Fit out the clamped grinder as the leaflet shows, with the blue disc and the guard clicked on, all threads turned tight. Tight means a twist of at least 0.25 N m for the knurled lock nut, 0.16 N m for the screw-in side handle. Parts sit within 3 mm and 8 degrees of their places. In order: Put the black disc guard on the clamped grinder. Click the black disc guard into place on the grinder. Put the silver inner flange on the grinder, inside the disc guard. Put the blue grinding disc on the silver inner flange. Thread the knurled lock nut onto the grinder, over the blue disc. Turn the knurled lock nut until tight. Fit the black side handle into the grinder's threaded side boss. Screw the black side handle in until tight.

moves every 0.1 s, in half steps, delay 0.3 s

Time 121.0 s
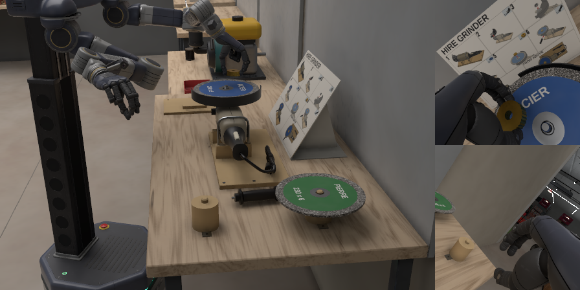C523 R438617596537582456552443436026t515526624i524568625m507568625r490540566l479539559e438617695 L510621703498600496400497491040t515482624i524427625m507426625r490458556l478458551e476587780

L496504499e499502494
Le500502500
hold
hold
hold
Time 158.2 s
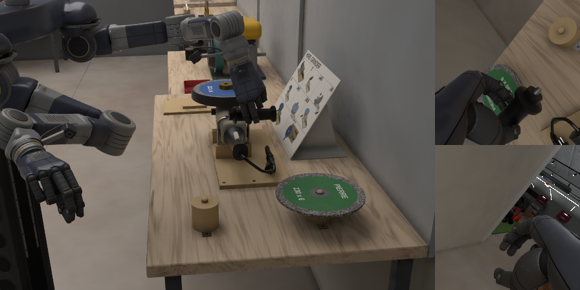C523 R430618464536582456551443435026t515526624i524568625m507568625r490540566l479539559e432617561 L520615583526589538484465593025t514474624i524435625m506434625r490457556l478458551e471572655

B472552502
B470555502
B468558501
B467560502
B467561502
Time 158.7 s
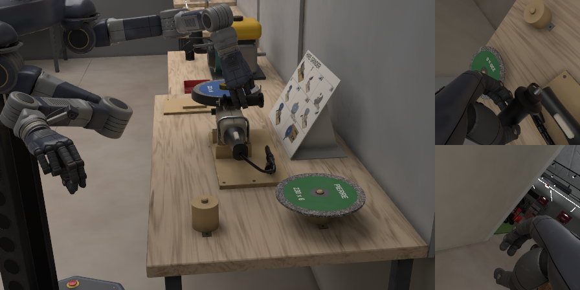C523 R424617497536582456551443436026t515526624i524568625m507568625r490540566l479539559e425617595 L513615616526589538484466592025t514474624i524435625m506434625r490457556l478458551e463572689

Lt503470489i497515495 B467560502
B467559502
B468558502
B470555502
B472551501
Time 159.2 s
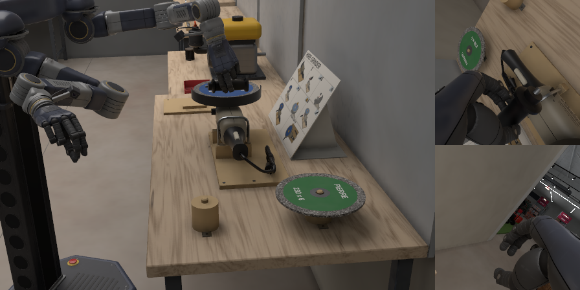C523 R416617535536582456552443436026t515526624i524568625m507568625r490540566l479539559e416617633 L504615655526589538483466592025t514474624i523435625m506434625r490457556l478458551e454573727

B475546501
B478540501
B481534501
B484528501
B489521501
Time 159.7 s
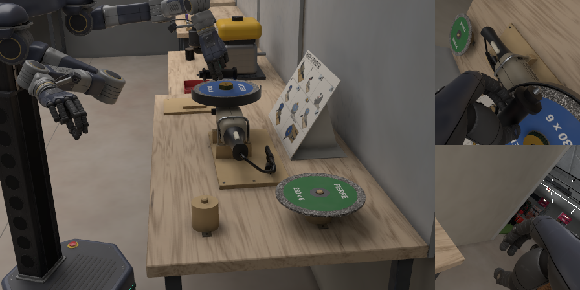C523 R410617566537582456552443437026t515526624i524568625m507568625r490540566l479539559e409617663 L497615686526589537483466592025t514474624i523435625m506434625r490457556l478458551e447573758

B493514501
B497506500
hold
hold
hold
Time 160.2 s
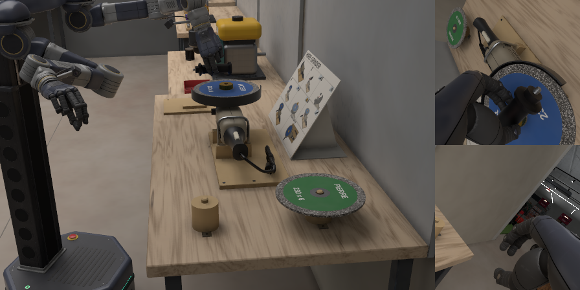C523 R408617577537582456552443437026t515526624i524568625m507568625r490540566l479539559e407617674 L494615698526589538482466592025t514474624i523435625m506434625r490457556l478458551e444573769

hold
hold
hold
hold
hold
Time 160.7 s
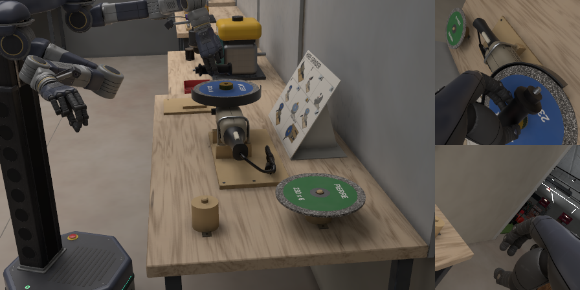C523 R407617576537582456552443437026t515526624i524568625m507568625r490540566l479539559e406617674 L494615697526589538482466592025t514474624i523435625m506434625r490457556l478458551e444573769

Lt504470489
hold
L489498504497492500500
L482500506493480499500
L468506511488460498500
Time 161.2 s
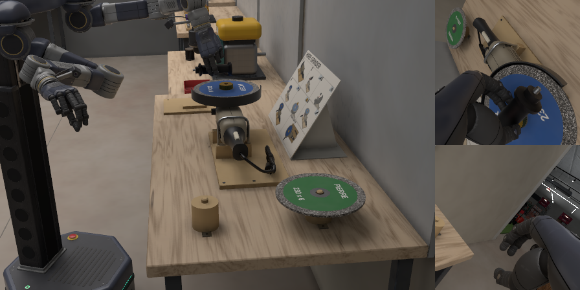C523 R408617576537582456552443437026t515526624i524568625m507568625r490540566l479539559e406617675 L494615697526589538482466592025t515474624i523435625m506435625r490457556l478458551e444573769

L453510517483442499500
L443510521479432501500e492500545
L438512523476426501500e491496544
L436512523473422502500
L433512523473420502500
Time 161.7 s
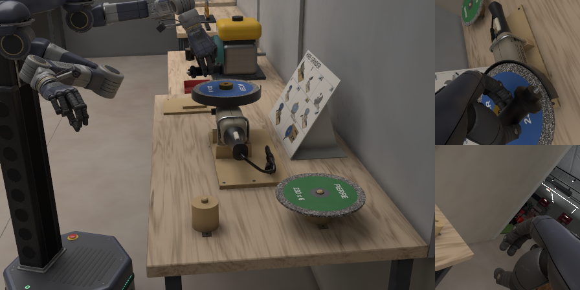C523 R408617576537582456552443437026t515526624i524568625m507568625r490540566l479539559e406617675 L486617699513593535451476584025t515474624i523435625m506435625r490457556l478458551e443574775

L433514523472418503500
L433516523469418503500e495516519
L430516523469420503500e496520517
L429518525469422506500e498530512
L429520525466422511500e496544512
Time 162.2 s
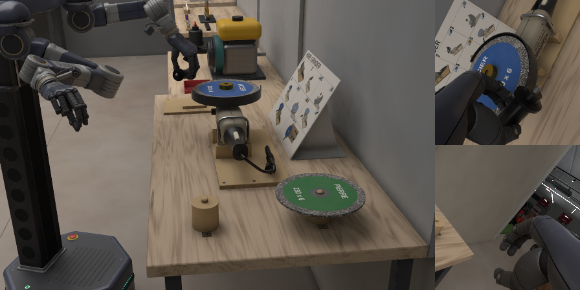C523 R408617576537582456552443437026t515526624i524568625m507568625r490540566l479539559e406617675 L466621705492599508404491526025t515474624i523435625m506435625r490457556l478458551e441576787

L426522525462424513500e492540517
L430524523459436516500e484530536
L438528520458452520500e473546553
L457532512453478524500e448578578
L480536502447504524500e414614592
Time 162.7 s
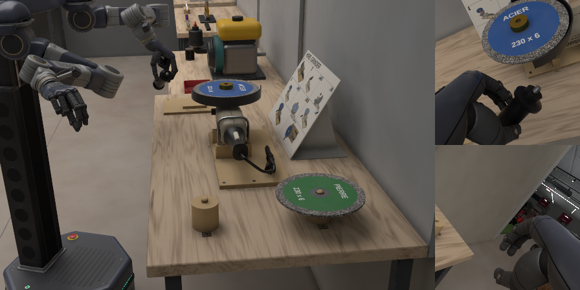C523 R408617576537582456552443437026t515526624i524568625m507568625r490540566l479539559e406617675 L447627710491594467410479463025t515474624i523435625m506435625r490457556l478458551e438585793

L505540494441514532500
L521544486435514540500
L533548478431508545500
L538550472432502550500
L543550468435500556500
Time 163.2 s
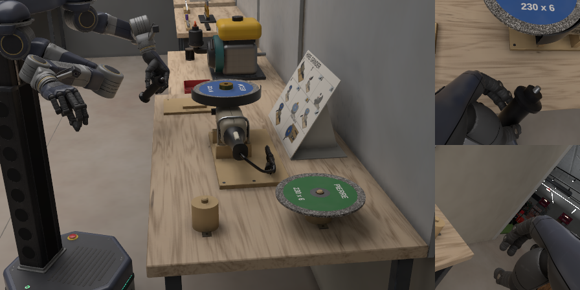C523 R407617576537582456552443437026t515526624i524568625m507568625r490540566l479539559e406617675 L442636709472565430422442478025t515474624i523435625m506435625r490457556l478458551e421608810

L545552467437498557500e475570439
L543552465441496558500e493556428
L544548464444496557500t502470489e510542421
L549542467450496552500e531522423
L557536474457496545500e550504425
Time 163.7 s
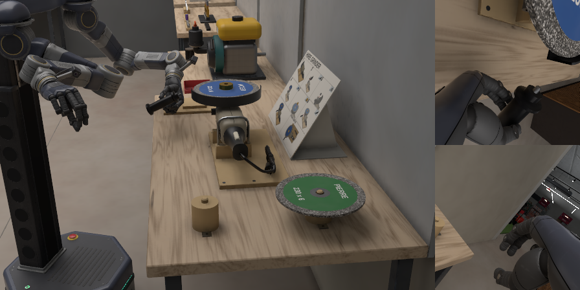C523 R408617576537582456552443437026t515526624i524568625m507568625r490540566l479539559e406617675 L453647700456492410460412527025t515474624i523435625m506435625r490457556l478458551e402634804

L552524483471496530500
L541510494488498516500
L523500500496498505500
L506498502499498502500
L499498502
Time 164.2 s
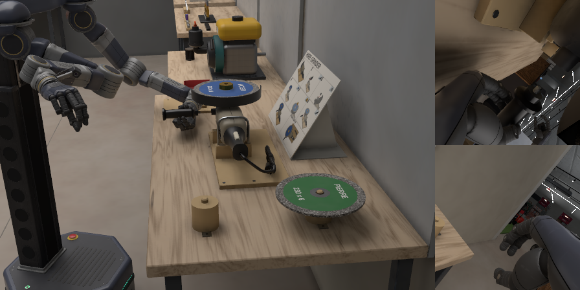C523 R408617576537582456552443437026t515526624i524568625m507568625r490540566l479539559e406617675 L468655694471444422494420560025t515474624i523435625m506435625r490457556l478458551e412639782

hold
hold
hold
L507498501
L516496502
L522496502
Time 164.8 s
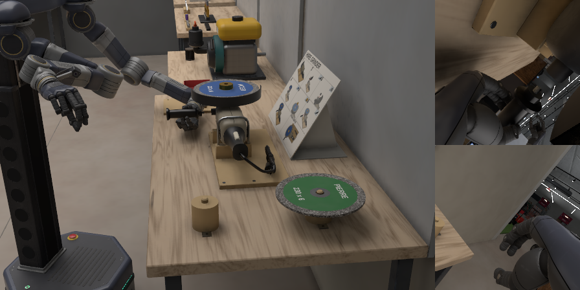C523 R408617576537582456552443437026t515526624i524568625m507568625r490540566l479539559e406617675 L470655694472443423495420560025t515474624i523435625m506435625r490457556l478458551e413638781

L523498503
L522496502
L514496501
hold
hold
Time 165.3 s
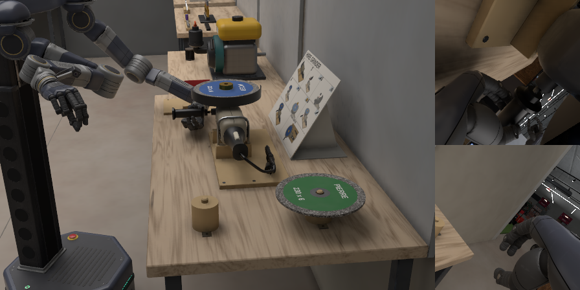C523 R408617576537582456552443437026t515526624i524568625m507568625r490540566l479539559e406617675 L475655695472443423495420560025t515474624i523435625m506435625r490457556l478458551e418635779

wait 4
L497500498
hold
hold
hold
L496496502523500503500
L495494503545500505500
L495492503550500504500e511468557
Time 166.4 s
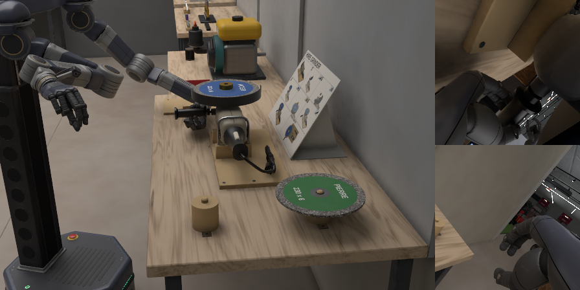C523 R408617576537582456552443437026t515526624i524568625m507568625r490540566l479539559e406617675 L477655695472443423494421561024t515475624i523436625m506435625r490457556l478458551e420634777

L496492502549502503500t501476493i499511496m500511496e522458543
L496494502532500502500t500492498i500504499m500504499e515472522
Lt500501500i500499500m500499500
Lt500502500i499498500m500498500
Lt500503500i499497500m500497500
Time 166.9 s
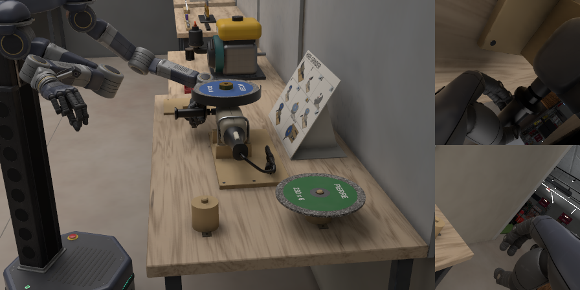C523 R408617576537582456552443437026t515526624i524568625m507568625r490540566l479539559e406617675 L477654695473475407498404527025t515475624i524436625m506435625r490457556l478458551e421628789

Lt500503500i500496500m500496500
Lt500508500i500490500m500491500r500502504l500501504
Lt500506500m500492500l500501503
Li500494500m500494500r500502507l501502505
Lt500501500r500501504l500500503
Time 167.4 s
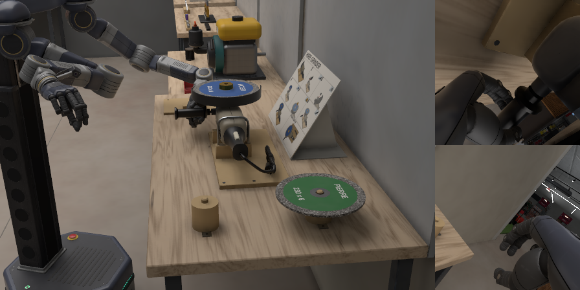C523 R407617576537582456552443437026t515526624i524568625m507568625r490540566l479539559e406617675 L476654695474476406498403525034t515479624i523431625m506430625r490457556l478458551e421627789

Lt500499500r500500504l500500503
Lt500499500r500500502l500500502
Lr500500502
Lr500500502l501500501
Ll501500501
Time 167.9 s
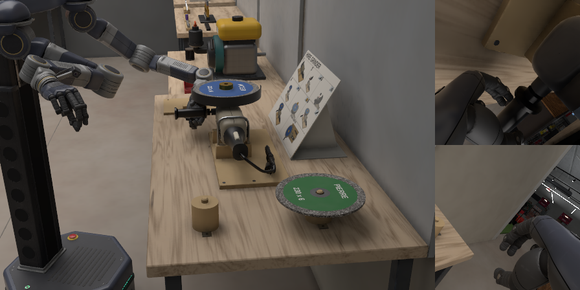C523 R408617576537582456552443437026t515526624i524568625m507568625r490540566l479539559e406617675 L476654695474476406498403525046t515484624i523423625m507423625r490459564l478460558e421627789

Lr500501501
hold
R498498503t500495500i500504500m500504500 L499500502l500501501
R498488516510506500500t500487500i500513500m500513500 L501502511
R498476532520512501500 L504504527
R498464550529518502500 L508506542501502498500
R500458564537522504500 L507504552504504495500
R501454575543528504500e507422565 L502490555510510485500
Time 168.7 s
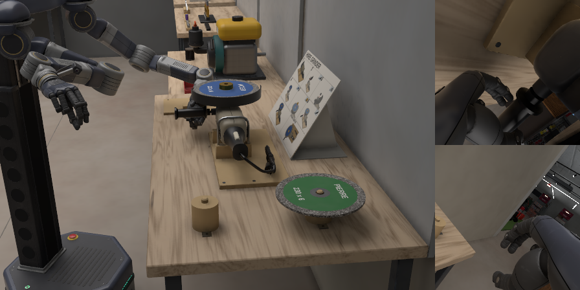C523 R407615580535585461549448430047t515516625i524578625m507578626r490540566l479539559e408613678 L477655697474476406498403525046t515484624i523423625m507423625r490460566l478461559e421627790

R499454581546532506500t500499500 L493476556516516474500e506470538
R500456590548536507500 L486460563523522462500e504454552
R505458599548544507500 L477442574533532449500
R511472598541548507500 L471432582539538442500
R518492586525546507500 L467430583540540437500
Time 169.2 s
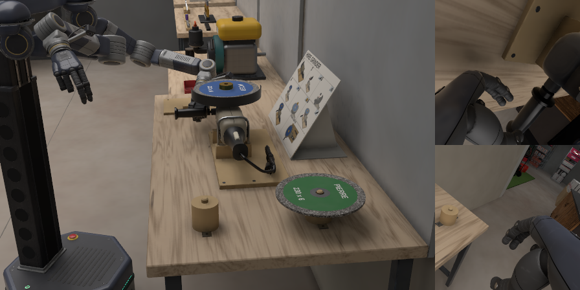C523 R408603602525596489527482405052t515513624i524581625m507581626r490540566l479539559e409592696 L477652713460493409482403515046t515484624i523423625m507423625r490460566l478461559e421621799

R528518574516542505500 L465430582540540437500
R536542567514542501500 L465430579540540437500e472424564
R538558564524546496500 L463430578540540437500e465422559
R536562567537550489500e474502526 L460432578540540437500e453430555
R533562570549552483500e479446539 L459432577539540439500
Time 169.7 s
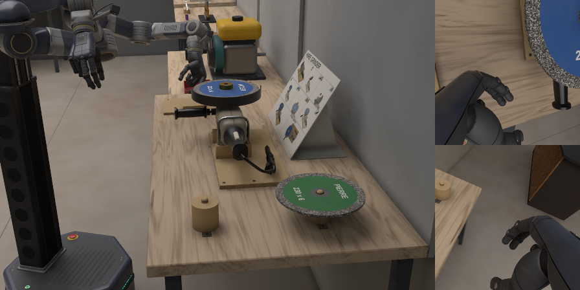C523 R415604626522598503485506401052t515513624i524581625m507581626r490540566l479539559e396599711 L468635737445554436431428498046t515484624i523423625m507423625r490460566l478461559e416601818

R531562573555552480500e480416541 L456432577539540439500
R530562575559550478500e483410535 L458436574539538442500
R528562574560550476500 L462446567535536446500
R528562574563550476500 L468456553528528458500
R527564575564550474500e493454505 L476468537521520471500
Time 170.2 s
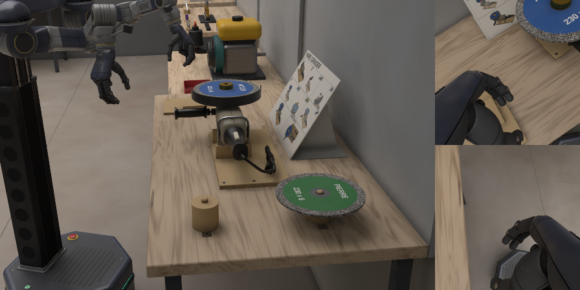C523 R425620645541587527450546426052t515513624i524581625m507581626r490540566l479539559e390591718 L460620759472593477404473508046t515484624i523423625m507423625r490460566l478461559e402588830

R527564575564550472500e492452504 L487482520511512483500
R526562577564550472500e493472502 L494494508503504493500
R526562577564550472500e492492507
R527560575564548472500e498498503
R527558572561548472500
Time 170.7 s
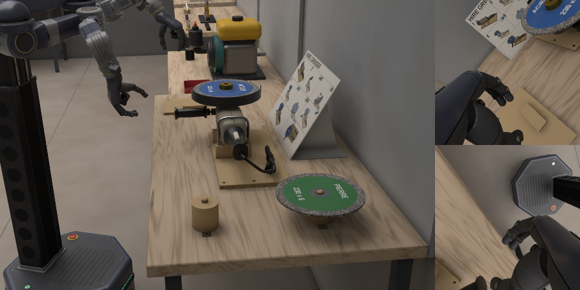C523 R435638669579546541449586501052t515513624i524581625m507581626r490540566l479539559e387576722 L455612772501600500403500525046t515484624i523423625m507423625r490460566l478461559e383586837

R528556571558546472500
R534548560550540476500e503520500
R546534542534528483500e491534508 Le499500502
R554520525519516492500e483536512
R554508510e483534512
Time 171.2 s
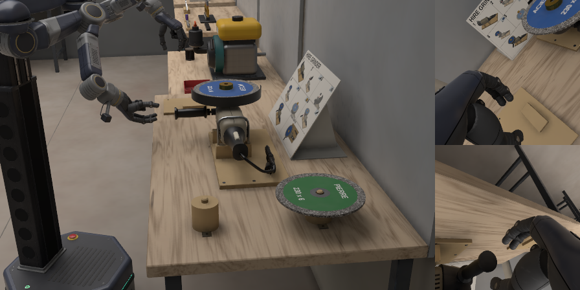C523 R445652689599505516486576563053t515513624i524581625m507581626r490540566l479539559e387577722 L455612772500600500403500525046t515484624i523423625m507423625r490460566l478461559e383586837

R546500501501502498500e491526505
R533498501e497516500
R518500499e495512503
hold
hold
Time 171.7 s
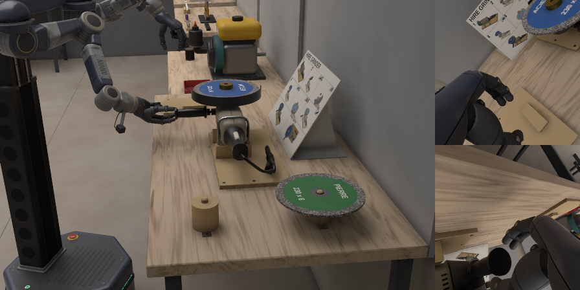C523 R458654693600500509494570571053t515513624i524581625m507581626r490540566l479539559e384584724 L455612772500600500403500525046t515484624i523423625m507423625r490460566l478461559e383586837

R498498499
L497498498
hold
hold
R498500496 L497498498
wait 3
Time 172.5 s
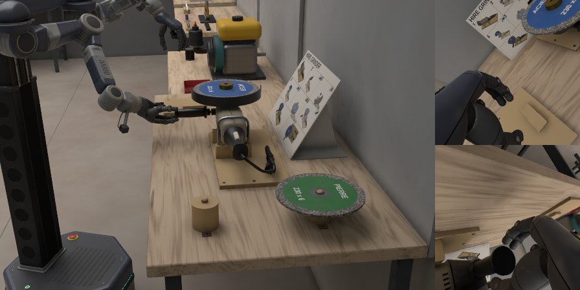C523 R460654693600500509494571571053t515513624i524581625m507581626r490540566l479539559e384585724 L455612771500600500403500525046t515484624i523423625m507423625r490460566l478461559e383585837

R499506507t500503500i500498501m500498500e492510504
R502516514t500508499i499496500m500496499r500500498l500500499e484522508 L497498498
R501524508t500501500i500499500m500499500r499500500l501500500e483536505
R498532503r500500501e490538500
R497538507t501505500r500500501l500500501e486538502
